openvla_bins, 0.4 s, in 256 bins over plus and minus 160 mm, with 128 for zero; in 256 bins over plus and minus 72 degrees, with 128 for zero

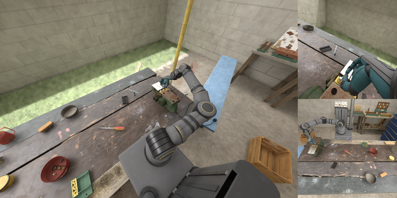R 111 -98 803, -27 83 49, -62 -53 57, 1, tips 15 28 90, 15 47 92, 5 37 57. Base. Head -38 52. Camera 1560, 0 -62 -78

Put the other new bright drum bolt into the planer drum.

143 124 154 126 127 129 0 128 128 128 128 128 128 128 128 128 128 128 128 128 128
